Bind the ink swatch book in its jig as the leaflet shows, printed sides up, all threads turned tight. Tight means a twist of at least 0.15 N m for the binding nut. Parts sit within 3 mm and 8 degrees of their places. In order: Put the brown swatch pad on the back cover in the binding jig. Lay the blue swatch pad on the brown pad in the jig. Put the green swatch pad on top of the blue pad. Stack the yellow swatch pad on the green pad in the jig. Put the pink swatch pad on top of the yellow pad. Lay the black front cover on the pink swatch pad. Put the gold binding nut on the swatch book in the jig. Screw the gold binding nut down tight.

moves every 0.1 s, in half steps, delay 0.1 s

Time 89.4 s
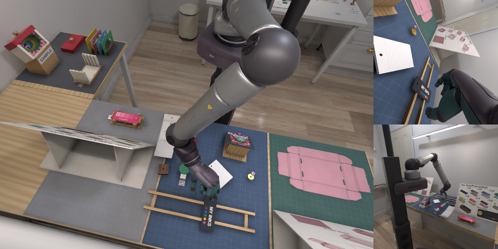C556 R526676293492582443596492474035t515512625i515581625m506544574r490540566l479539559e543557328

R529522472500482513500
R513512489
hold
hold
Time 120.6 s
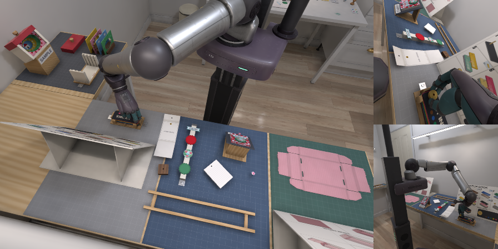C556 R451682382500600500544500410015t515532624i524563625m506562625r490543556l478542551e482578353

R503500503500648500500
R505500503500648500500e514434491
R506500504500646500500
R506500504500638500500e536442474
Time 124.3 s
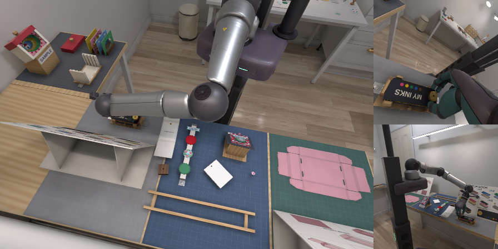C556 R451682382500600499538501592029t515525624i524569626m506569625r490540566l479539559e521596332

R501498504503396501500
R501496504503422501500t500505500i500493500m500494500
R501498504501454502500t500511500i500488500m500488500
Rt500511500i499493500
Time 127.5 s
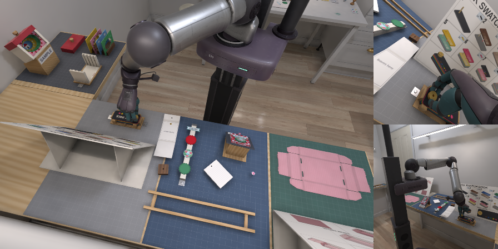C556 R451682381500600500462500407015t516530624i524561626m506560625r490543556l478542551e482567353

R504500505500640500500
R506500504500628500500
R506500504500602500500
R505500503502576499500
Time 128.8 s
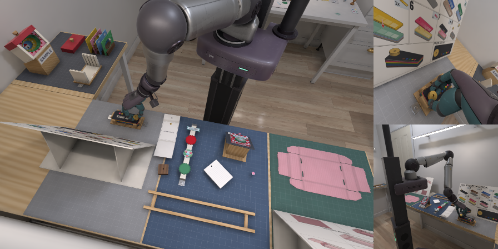C556 R451682382500600500404500472017t516530624i524562626m506561625r490543556l478542551e490556348

R500498500500418500500t500496500i500504500m500504500
R500500500500392500500t499494499i500509499m500508499r500499502l500499501
R501500504500372500500t499494500i499507500m500507500r501497503l500499504e462556525
R501498504498358501500t499498500i499504499m500504500r500498506l500499503
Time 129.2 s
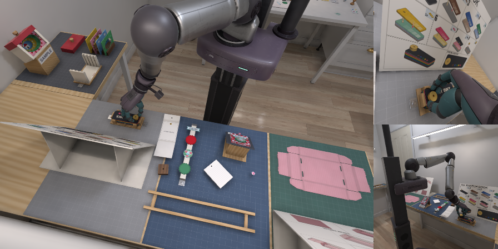C556 R451682381500600501432500427030t516524624i524569626m506568625r490541557l478541552e485562351

R504498505497352499500i499500500r500499504l501499505
R506498504499350498500t499502500r500500503e483570512
R504498505499350498500i500499500r500501504l500500503
R503498503499350498500t500501500l500500502
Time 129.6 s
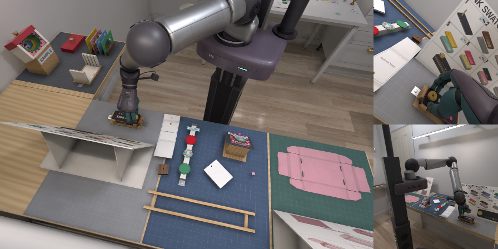C556 R451682381499600500499500400030t515524624i523569626m506569625r490540562l479540557e482570353

R503498503499350498500r500500502e518566486
R503500503502352499500r500500502
R503500503502352499500l501500501
R501500502502352499500r500499501
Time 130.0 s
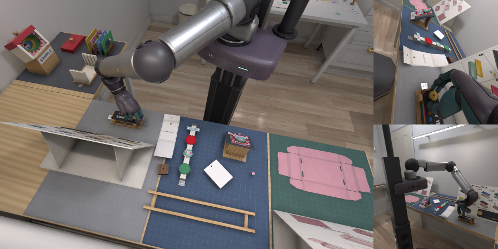C556 R451682382499600500581501442029t515525624i523569625m506569625r490541565l478540559e486583350

R501498502501352497500l500499501
R500498500499352498500
R500498500499352498500
R500498500500350500500e613544441
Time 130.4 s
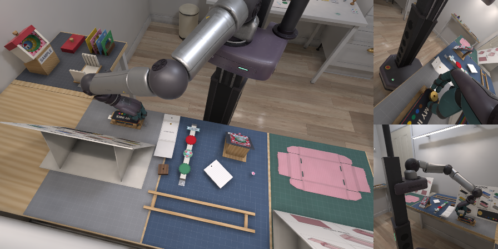C556 R451682382500600500598500522029t515525624i523569625m506569625r490540566l478539560e497590343

R502498499500350500500l501500500
R502498499502350499500
R502498499503350501500
R501498502503356501500
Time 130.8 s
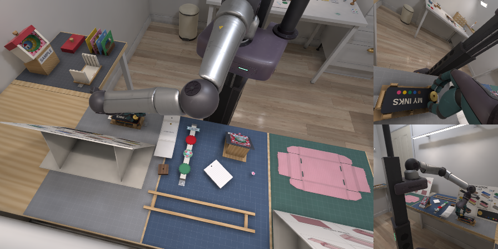C556 R451682382500600499548500588029t515525624i523569625m506569625r490540566l479539560e519596333

R501498502501364502500
R501498504500384500500e610508483
R501498504501408502500
R502498506503438501500t500511500i500488500m500488500
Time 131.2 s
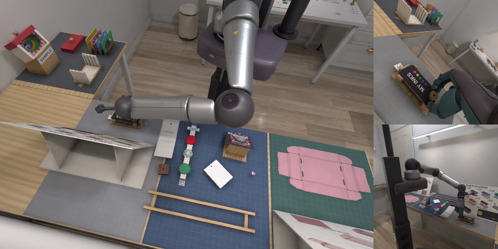C556 R451682381501600499480501598029t515525624i523569625m506569625r490540566l479539560e537597330

hold
Rt500509500i500494500m500492500
Rt500504499i499500499m500501499
R501500502t501509496i499499498m500499497r500500498l500500498
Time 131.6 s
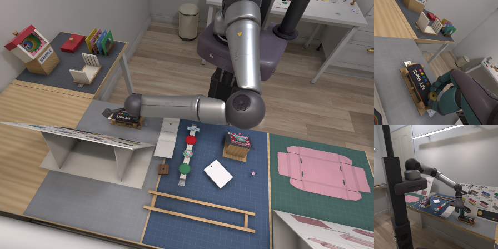C556 R451681382500600501466499594018t515529625i524562626m507562626r490540566l479539560e541597330

Rt501513496i499496498m499496497r500500497
R499498503498508501500t501511496l501500497
R499498503498524501500t500511497i499492498m500493498r500500497
R499500503498552501500r500500497l501501497
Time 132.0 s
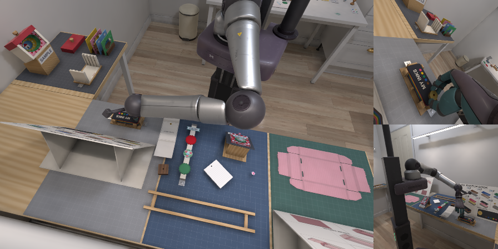C556 R451682382500600500468500595016t515532624i524563625m506563625r490540563l479539557e541597330

R499500503500582500500
R499500504500610500500t502512497i499494498r500500497l500500498
R499498504500630500500r500501497l500500498
R499498504500642500500
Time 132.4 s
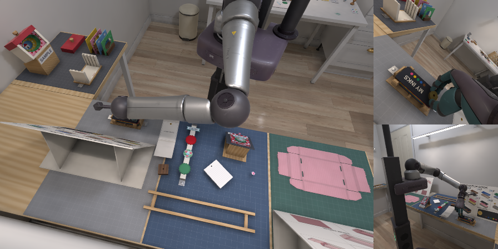C556 R451682382499600500524501597016t514531624i524561625m507562625r490540559l479539554e526597331

R499498504499646498500e353476545
R499498503499648498500r500501498l500501498
R499498503499650498500
R501498502499650498500
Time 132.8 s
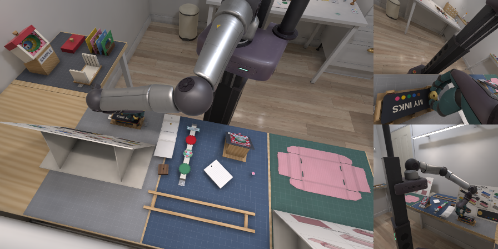C556 R451682382499600501588500548016t514531624i524561625m507562625r490541557l479541552e503592339

R501498502497652499500t504513496r499501499l500501499
R501500502498650501500e413464557
R501500502498652501500
R501500502498652501500r500502499
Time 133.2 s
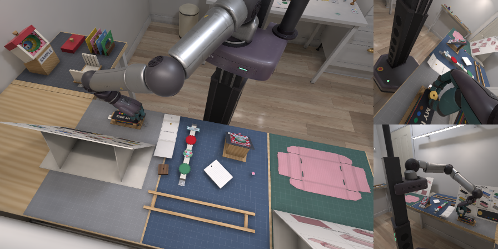C556 R451682382500600501594500465016t514531624i524561625m507562625r490542556l478541551e488586348

R501498502498652501500
R500498500498652501500
R500500500498650501500e482440514
R503500501498650501500
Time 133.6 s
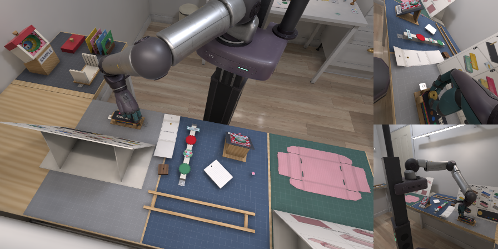C556 R451682382500600500535500406016t515532624i524562625m507562625r490543555l478542551e482577353

R503500501500650500500
R503498503500650500500e513436489
R503498503500648500500
R503498503500644500500
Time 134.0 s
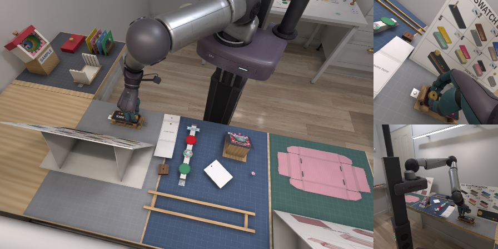C556 R451682382500600500453500412016t515531624i524562625m507562625r490543555l478542551e483566353

R503500503500634500500e541442470
R503500503500616500500
R503498503502590499500
R503498501502560499500
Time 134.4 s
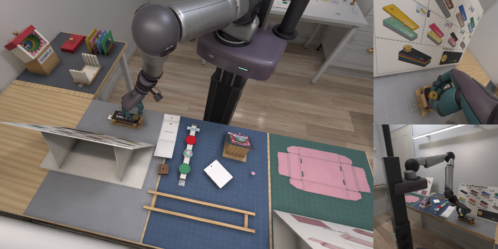C556 R451682382500600499407500462016t515531624i524562625m507562625r490543555l478542551e489558349

R503500501502534499500
R503500501501514502500
hold
hold
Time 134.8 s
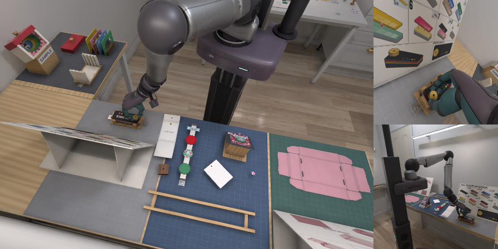C556 R451682382500600500403500476015t515532624i524562625m507562625r490543555l478542551e491556347

R501498502
hold
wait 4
R501496502500488500500t501506499i499497500m500497499
R501496502500472500500t500501500i500499500m500499500
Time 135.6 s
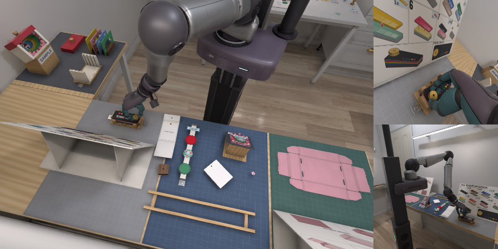C556 R451682382500600500403500475016t516531624i524562625m507562625r490543555l478542551e491556347

R501496502500448500500t500498500i500502500m500502500
R499498503500426500500t500496500i500504500m500504500e466524524
R499498503500402500500t499495500i500506500m500507500r500499502l500499501e464540524
R501498502499386498500t499495500r500496504l501497503
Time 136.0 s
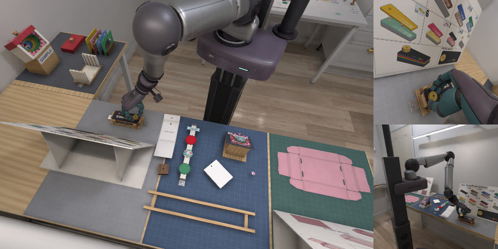C556 R451681382499600501419500442024t516527624i524566626m507566625r490543556l478541551e486560350

R503500503499376498500m500503500r500499505l501498505
R506500504499374498500t500499500r500499503e476560516
R506500504499382498500i499500500r500500506l500500503
R503498503499396498500t500501500l500501503
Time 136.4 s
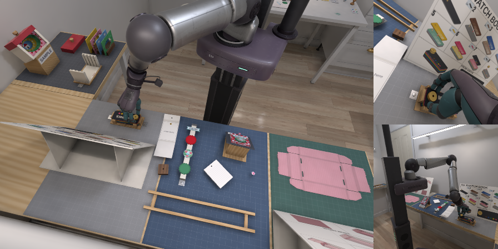C556 R451681382499600501475500403030t515524624i524569626m507569626r490541561l479539556e482569353

R503498503499418498500r500499505l500500503
R501498504499440498500t500506500i500493500m500493500l500500503
R503500503500464500500t500504500i500497500m500498500r500500501
R501500502t500507499i500496499m500497499r500500499l501500500
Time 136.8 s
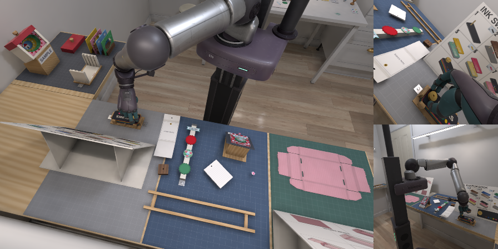C556 R451681382500600500515500401022t515528624i524565626m507565626r490540566l478539559e481574354

Rt500505500i500494500m500494500r500501500l501500500
Rm500495500
Rt500499500i500499500m499500500r500500501
Rt500505498i499499498m499499498r500500499
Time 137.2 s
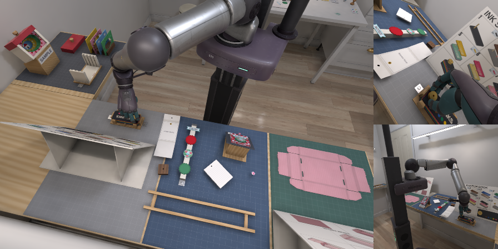C556 R451681382500600500517500402018t515530625i524562626m507563626r490541566l479539559e481574354

Rt501510497i499497498m500497498r500500497l500500498
R501498502500504500500t501511497m500496498
R503498501500516500500t500507498m500497499r500500497l501500497
R503498501498534501500t500507498i499495499m500496499r500500497
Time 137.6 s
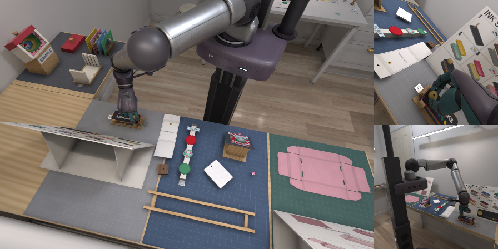C556 R451681382500600501515501401016t515532624i524563625m506564625r490540563l479539557e481574354

R503498501498560501500l501501498e503478497
R501498502498586501500r500500497l500500498
R501498502500610500500
R501498502500626500500t502508498m500495498r500500497l500500498
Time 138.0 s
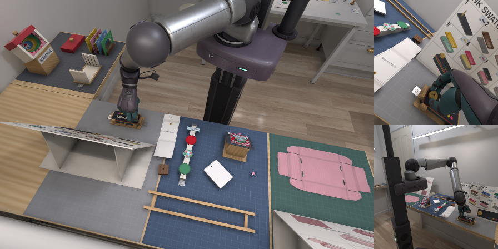C556 R451681382500600500473500404016t515532624i524563626m506563625r491540560l479539555e482569353

R501498502500634500500m500496498l500501498e531440478
R501498504500636500500t501510497i499494498r500501497l500501498
R501498504500632500500t500512497m500496499l500501498
R503500503500628500500
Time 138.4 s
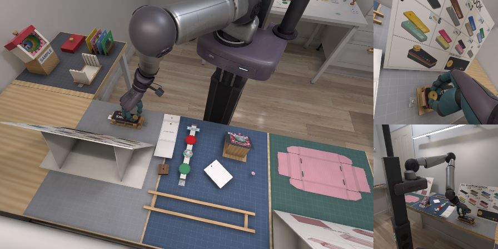C556 R451681382500600500414500449016t516531624i524562625m506562625r491541557l479541552e487559350

R501500504500622500500r499501499l500501499e569464453
R501500504500618500500
R501498504501610502500
R501498502501604502500t501512496r500502499
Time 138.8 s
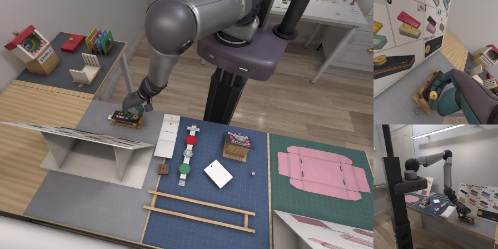C556 R451681382500600500401500514016t515531624i524562625m507562625r490542556l478541551e498554343

R501500502500598500500
R500500500500596500500
R500502500500598500500
R499502498500602500500e611600447
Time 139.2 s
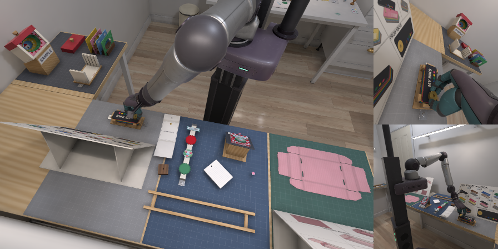C556 R451681382500600500424500565016t515531624i524562625m507562625r490543556l478542551e515559333

R499500498500614500500
R500500500500628500500
R501500502502636499500
R501500502502640499500
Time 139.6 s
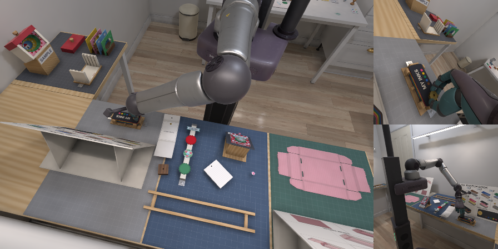C556 R451682382499600499482501598016t515532624i524562625m507563625r490543556l478542551e523575329

R501498504501640497500
R501498504501642497500
R501498504499642498500
R501498504499640498500t503511497m500495498
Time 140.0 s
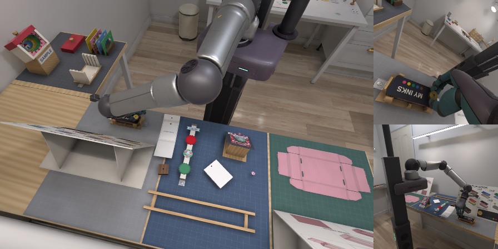C556 R451682382499600500558500581016t515532624i524562625m507563625r490543556l478542551e506578336

R501498504499632498500e393498566
R501498504497620499500
R501498504497596499500
R501498504497572499500
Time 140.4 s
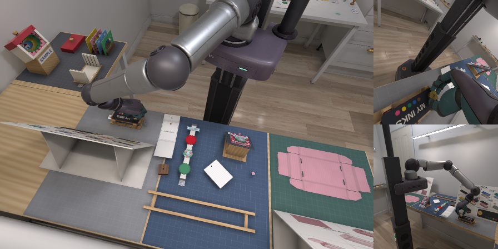C556 R451682382500600500597500525016t515532624i524562625m507563625r490543556l478542551e491577345

R501498502499542498500
hold
R501500502500508500500
hold
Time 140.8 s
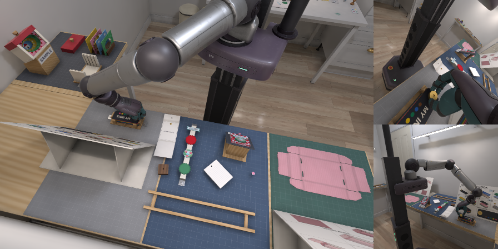C556 R451682382500600500600499507016t515532624i524562625m507563625r490543556l478542551e487577348

hold
R501498502
R501498502498492501500t501506499i499497499m500498499
R501496502498476501500t500499500i500499500m500499500
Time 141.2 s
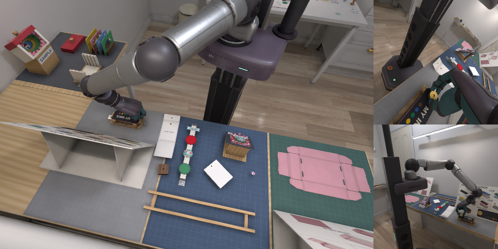C556 R451682382500600500600500507016t515532624i524562625m507563625r490543556l478542551e487576349

R501496502500452500500t500498500i500502500m500502500e533512473
R503498501501426502500t500496500i500504500m500504500
R503500501501402502500t500496500i500504500m500505500
R502498499500382500500
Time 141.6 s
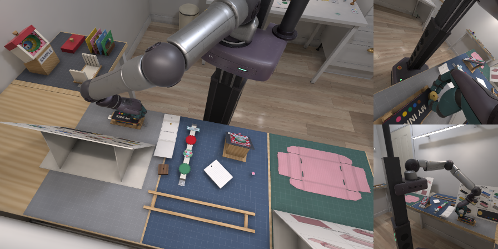C556 R451682382500600500594500535022t516528624i524565625m507566625r490543556l478542551e491578345

R502498499502370499500t500499500i500502500r500499501l500500501e608508436
R502498499502362499500t500499500i500502500r500498504l500500503
R503498501502360499500l500499503
R501498502500358500500r500498506l501498505e618486456
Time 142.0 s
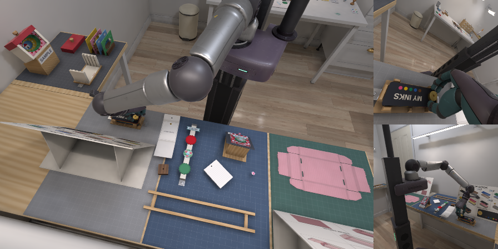C556 R451682382500600499538501592027t516526624i524568625m507568625r490541559l478541553e511578333

R501498502500358500500r500500504l500499503
R501498502501358502500t499499500r500500504l500500503
R501498502501360502500m500501500r500500503l500500502
R501498504503364501500
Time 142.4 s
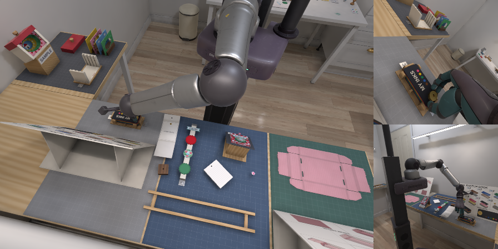C556 R451682382501600499460501592028t515525624i524568625m507568625r490541564l478540557e524571329

R502498506503370503500r500500502
R499498504501374504500r500500502l500500501e358394575
R500496500499374503500
R500496494496370501500
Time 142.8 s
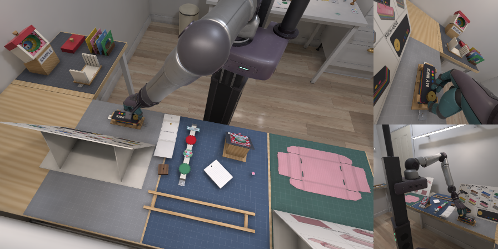C556 R451682383501600502413499549029t515525624i524568625m507569625r490541566l478540558e511558335

R502498493496364499500
R504500494496362499500l501499501e398514575
R507500496495360497500
R508500499497360497500
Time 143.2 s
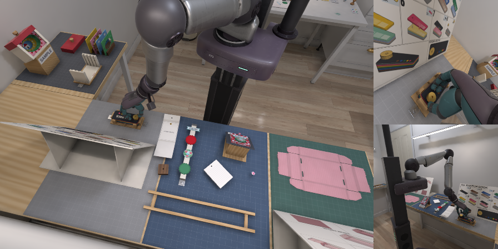C556 R450681382499600502403500475029t515525624i524568625m507569625r490541566l478539559e490553349

R507500502497360497500e445546543
R506500504497360497500
R504500507499364496500e471556520
R504500507499374498500e481556512
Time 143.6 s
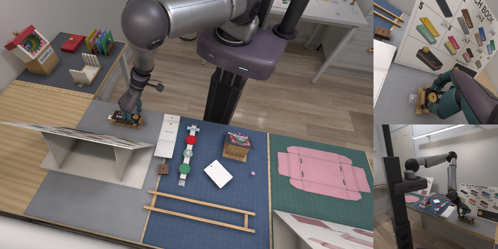C556 R451681381499600500450500413029t515525624i524568625m507569625r490541566l479539560e481560356

R503500510499392498500e489550506
R502500508499416498500e494540502
R502498506499442498500t500510500i500489500m500489500e499528498
R501498504500468500500t500511500i500488500m500488500
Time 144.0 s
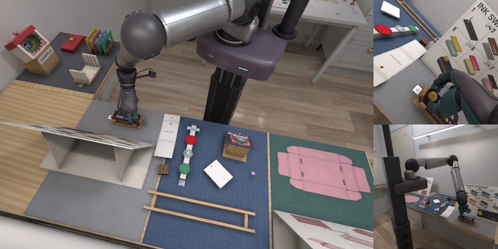C556 R451681382500600500507500400029t515525624i524568625m507569625r490541566l479539560e478568357

R501500502500486500500t500511500i499494500
Rt501500499m500499499
Rt501506497i499497498m499497497r500500498l500500499
Rt501510496i499493497m499495496r500500497l500500497
